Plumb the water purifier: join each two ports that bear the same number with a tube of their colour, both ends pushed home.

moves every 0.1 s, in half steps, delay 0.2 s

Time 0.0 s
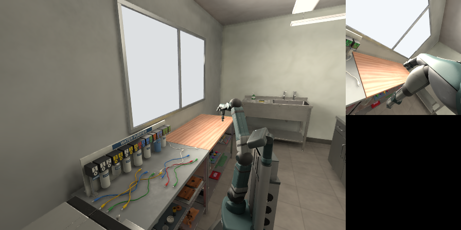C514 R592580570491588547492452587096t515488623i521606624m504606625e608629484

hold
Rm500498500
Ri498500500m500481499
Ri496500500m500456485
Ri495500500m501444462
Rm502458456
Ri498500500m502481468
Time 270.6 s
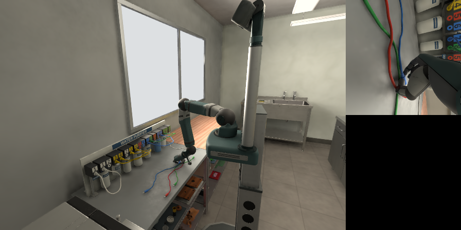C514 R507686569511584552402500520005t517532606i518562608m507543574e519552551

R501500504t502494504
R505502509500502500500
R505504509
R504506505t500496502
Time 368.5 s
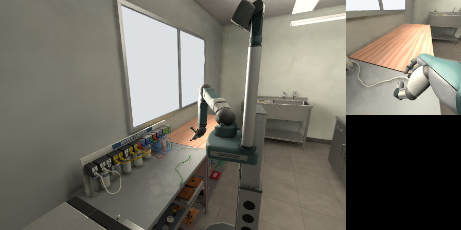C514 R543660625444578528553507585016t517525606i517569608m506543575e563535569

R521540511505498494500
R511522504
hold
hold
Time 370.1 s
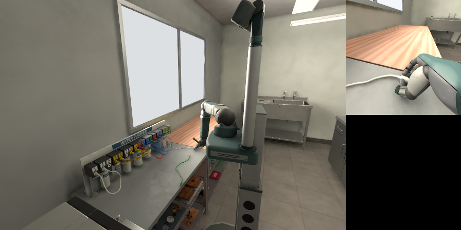C514 R550686638448578534555500584005t518532605i518560606m506543571e567562574

Rt500499500
Rm500501505
hold
hold
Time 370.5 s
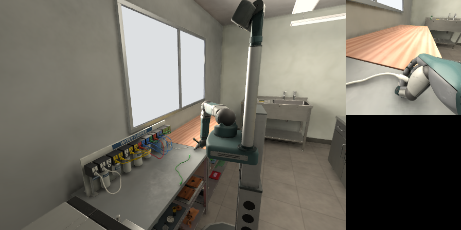C514 R551687638448578534555500584010t517530606i517565608m506544572e567563574

R497506500m500500504
hold
Ri500499500m500500501
R497502500t500505499i501496499m500500498
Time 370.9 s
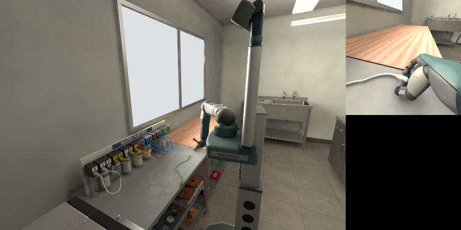C514 R550687638448578534555500584010t518529606i518565607m506544577e567563574

R499500498t501513495i502489495m500499497
R499498498498498497500t502520490i504483490m500499497
R499498498495494494500t502519490i503485491m500500497
R502498499492490486500t501516492i502489494m500500497
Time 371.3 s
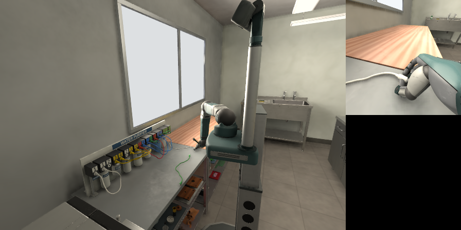C514 R550687638448578534555500584003t518533606i519559605m506544575e567562574

R502498499488484479500t500510496i501492497m500500497
R504498499488478474500t500508497i501493497m500500497
R506498498486476473500t500505498i501494497m500500497
R508498497488476474500t501501499i501498498m500500497
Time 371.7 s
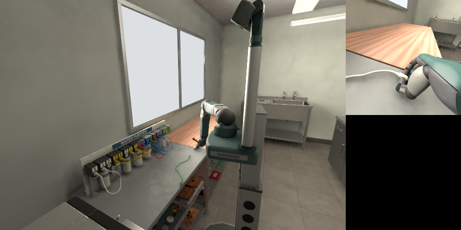C514 R551687638454585525547500588001t518536605i518559607m507544571e567559574

R509498495490474475500t500499500i500500499m500500497
R511500494490474475500t500498500m500500497
R512498496493472475500i500501500m500500497
R512498496493472475500t500501500i500498500m500500499
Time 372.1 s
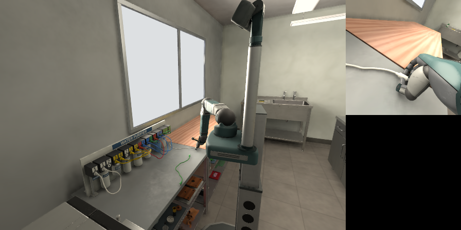C514 R553687636468594511530500595003t518534605i518560606m507544567e568556574

R511498494496472475500t500502500i500497500
R511498494497470477500t500504499i500496499
R511500494499470476500m500500499
R511500494499470476500t500503499
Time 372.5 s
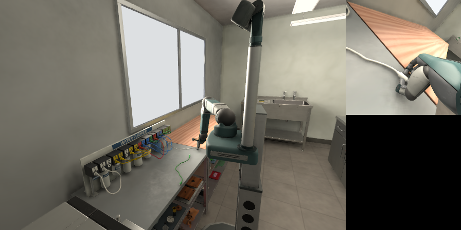C514 R556687635484599502511500599003t518534606i518560607m507544566e568553573

R511500494500470477500t500502500i500498500
R512500493502470476500t500501500i500499500m500500501
R512500493503470478500m500500502
R512500493504470476500
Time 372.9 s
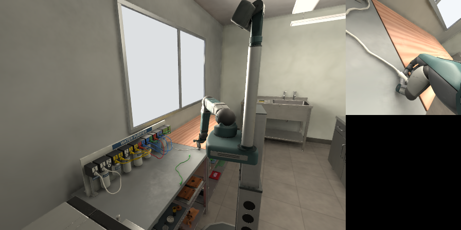C514 R559687634501600500489500599003t518534606i518560607m507544565e569552573

R511500494506470478500m500500502
R509500493507472477500
R509500493508472478500
R509500493510472477500t499501500m500500501
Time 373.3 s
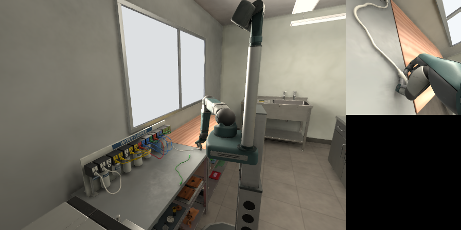C514 R562687633515599505471500596003t518534606i518560607m507544567e569552573

R511500494510472477500m500500502
R511502494513472477500
R508502494514474476500
R507502492516474478500
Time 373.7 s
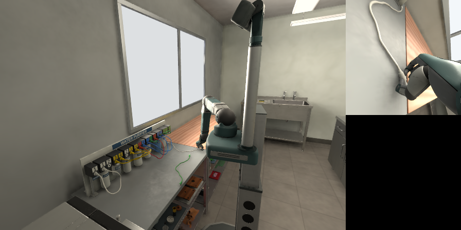C514 R565686632530594517450500587003t518534607i518560607m507544569e569552573

R506500495517476477500
R505500496520476477500
R503500498520476477500t500502499m500500499
R500502497515484483500
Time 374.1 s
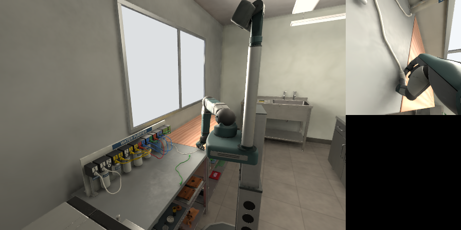C514 R567686631540585534436500576004t518533607i518560607m507544569e568554574

R502502499508492491500
hold
hold
R500500500
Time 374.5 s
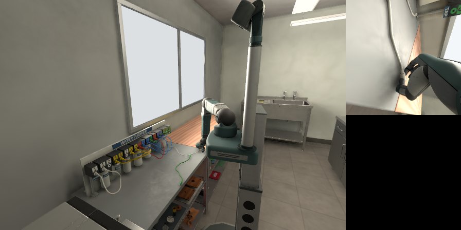C514 R567686632544577546428500570004t518534607i518560607m507544568e568556574

Rt500504498i501495498
Rt501508496i502492496m500500498
Rt501510495i502491495m500500497
hold
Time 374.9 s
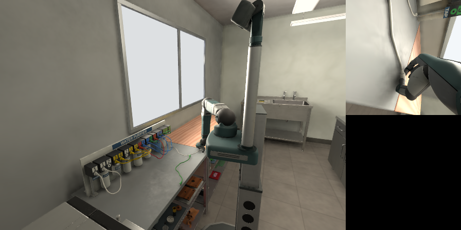C514 R567686632544577546428500570003t518534607i518560607m507544568e568556574

Rm500500497
hold
R500490500m500501498
R500476500
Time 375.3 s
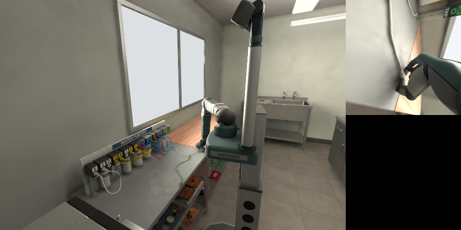C514 R567686632544577546428500570003t518534607i519559606m507544565e568556574

R498454504
R497434510
R495414519
R494400525499498498500
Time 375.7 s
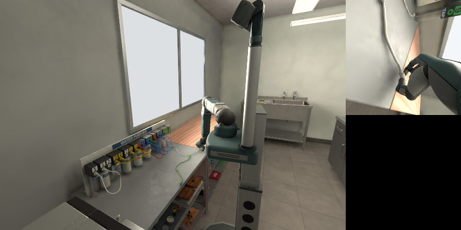C514 R567680632544577546428500570003t518534607i519559606m507545563e568548573

R494392525
R497388522t501511494i501491495m500500499
R501386517499500498500t501510495i501492496
R504384515498500497500
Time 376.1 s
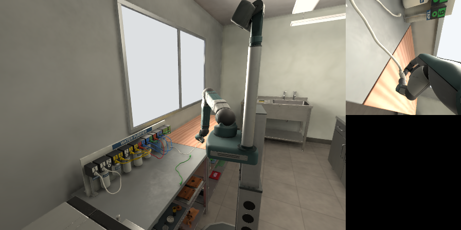C514 R566659637544577546428500569003t518534607i519559606m507545563e568530567

R506384511
R508386507498500497500
R509386505498500497500
R511386504498500497500
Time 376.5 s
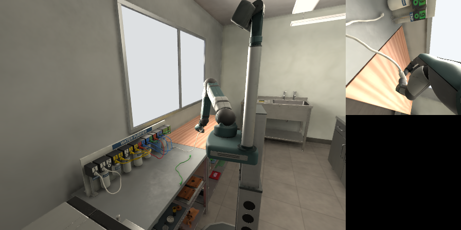C514 R566636639545577545427502569002t518534607i518559606m507545563e570511557

R508384501498500497500
R507384499496498495500
R504384495t501511495i502491496
R499388488496496495500t501510495i502492496
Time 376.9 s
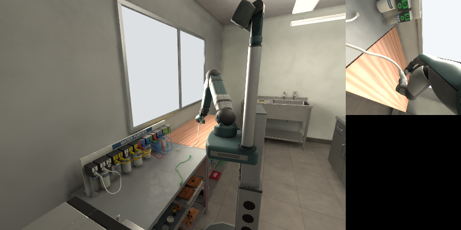C514 R568612640546577544427505568002t518534607i518559606m507545562e572497543

R486392478496494495500
R473396465496490495500i501492496
R456408450496488495500t501510494i501491495
R444424440496484495500t501513493i501489494
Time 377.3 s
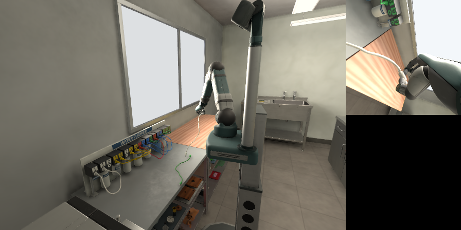C514 R566589636547576544425508565002t518535607i519559607m507545562e572486527

R430446433496480495500t502515492i502487493
R421464427496478495500t502517490i503485492
R417482422496476495500t502519488i503484490
R413494420496474495500t502520487i504482489
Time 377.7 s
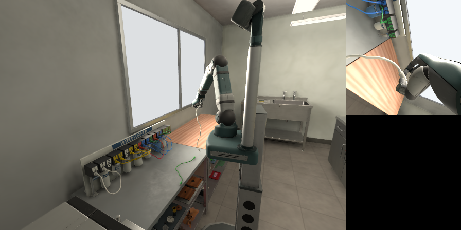C514 R556576626544576548418512557002t518535607i518559606m507545562e572481515

R412502419496472495500i504482488
R410506420496472495500
R412508419496470495500
R411508417496470495500
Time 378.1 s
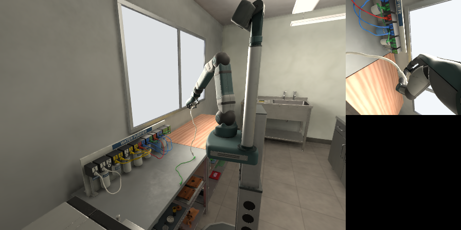C514 R540573610538575554410516541001t519535607i519558607m507545562e572479503

R411508414496468495500
R411508415496468495500
R413506413498466494500
R413506413499466496500
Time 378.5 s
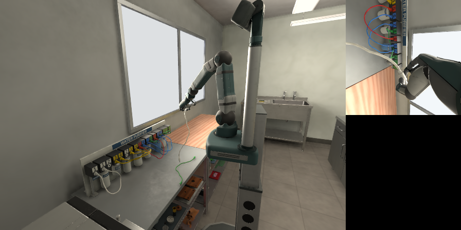C514 R521575592527575560404521518001t519535606i518558607m507545562e573478495

R414506412499466496500
R416506411498466497500
R416504408498466494500
R416504408499466496500
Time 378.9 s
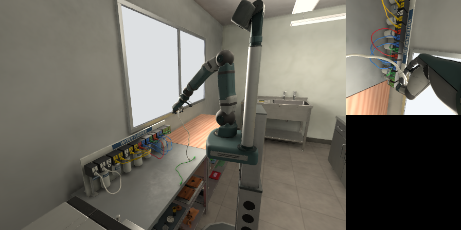C514 R504575576515574565403524495001t519535606i518558607m507545562e574477492

R416502408499466496500
R418504407499466496500
R419502406499466496500
R421502404499466496500
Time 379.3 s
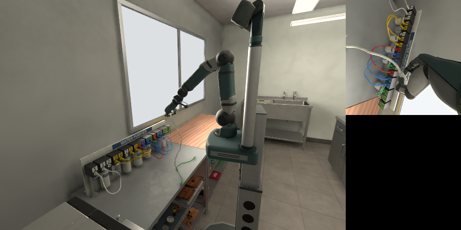C514 R489576558503574567408528473001t519535606i518558607m507545562e572477492

R421502404500466497500
R421504404500468497500
R421504404500468497500
R423504403500470497500
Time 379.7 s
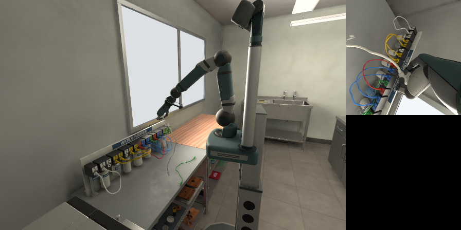C514 R475576543491574567416531455001t519535606i518558607m507545562e569478492

R424504402500470497500
R424504402500472497500
R424504402500474497500
R424506402502474499500
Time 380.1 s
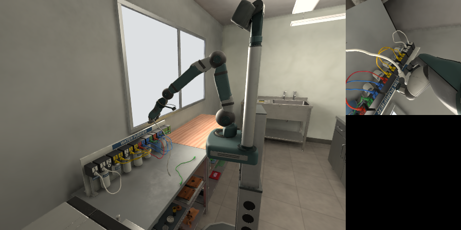C514 R458576523478573564430534437001t519535606i518558607m507545562e559479492

R425506403500476500500
R427506402500478500500
R425508403500478500500
R425510403500480500500
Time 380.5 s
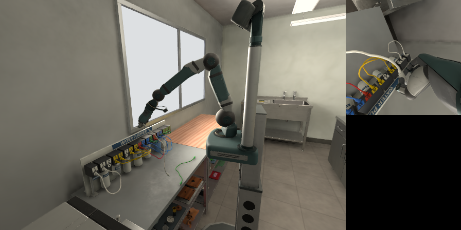C514 R443577504468573560442535426001t519535606i518558607m507545562e548482490

R432516416500484500500
R443520433500488500500
R463518458500492500500
R484510479
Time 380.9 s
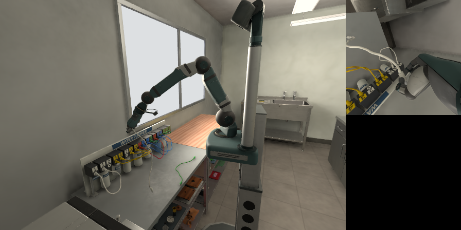C514 R428579487462573556452536420001t519535606i518558607m507545562e536488486

Rt500516490i503485490
Rt499512493i502489493m500501498
Rt499508495i502492495m500501499
hold
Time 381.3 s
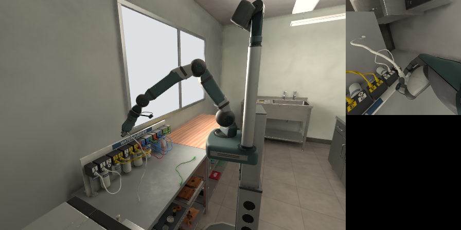C514 R425581483460573555454536419001t519535606i519559607m507545562e534489485

Rm500499501
hold
hold
hold
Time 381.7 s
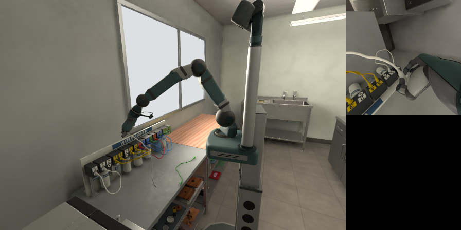C514 R425581483460573555454536419002t518535606i520558607m507546562e534489485

hold
hold
hold
hold
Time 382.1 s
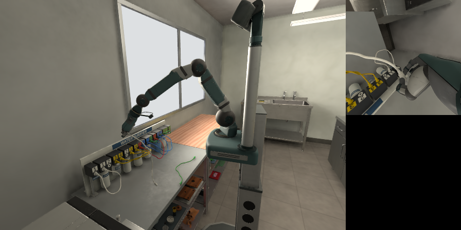C514 R425581483460573555454536419002t518535606i520558607m507545562e534489485

hold
hold
hold
hold
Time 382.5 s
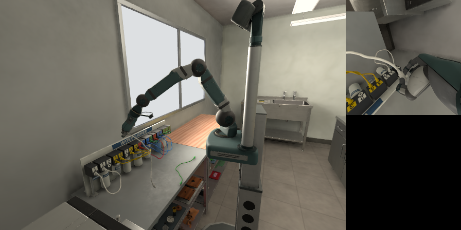C514 R425581483460573555454536419002t518535606i520558607m507545562e534489485

hold
hold
hold
hold
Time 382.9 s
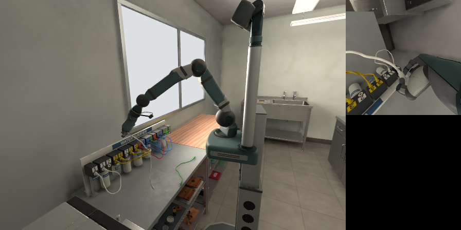C514 R425581483460573555454536419002t518535606i520558607m507545562e534489485

hold
hold
Rt501509496
hold
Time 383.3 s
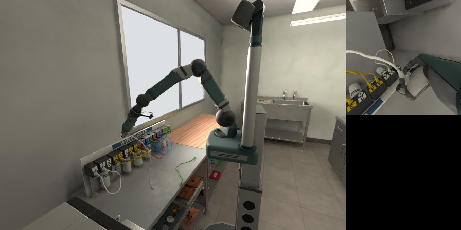C514 R425581483460573555454536419002t518535606i520558607m507545562e534489485

hold
hold
hold
hold
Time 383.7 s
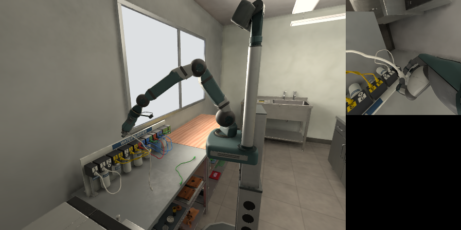C514 R425581483460573555454536419002t518535606i520558607m507545562e534489485

hold
hold
hold
hold
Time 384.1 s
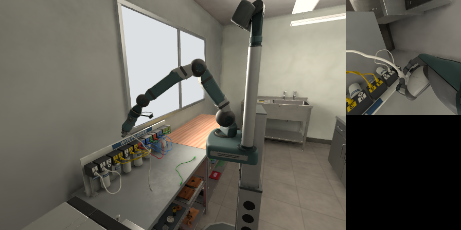C514 R425581483460573555454536419002t518535606i520558607m507545562e534489485

hold
hold
hold
Rt502509496
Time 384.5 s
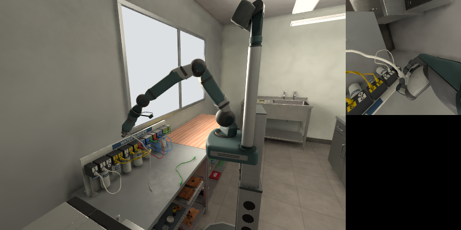C514 R425581483460573555454536419002t518535606i520558607m507545562e534489485

hold
hold
hold
hold
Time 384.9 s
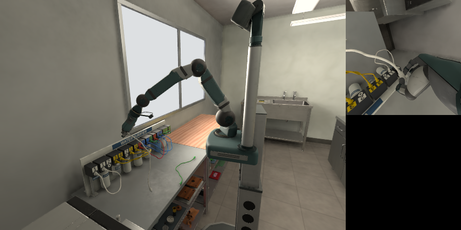C514 R425581483460573555454536419002t519535606i520558606m507545562e534489485

hold
hold
hold
hold
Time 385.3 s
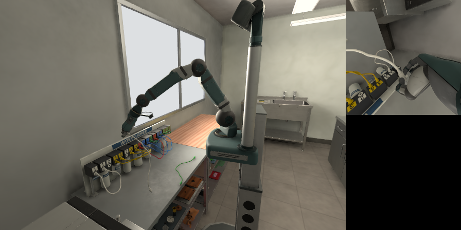C514 R425581483460573555454536419002t519535606i520558606m507545562e534489485

hold
hold
hold
R493496481498498501500
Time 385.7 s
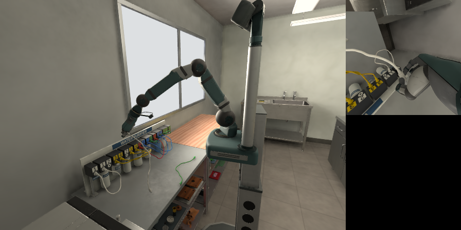C514 R425581483460573555454536419002t519535606i520558606m507545562e534489485

R485494458496496505500
R477490432490498510500
R474488414482504516500
R472486408476508521500
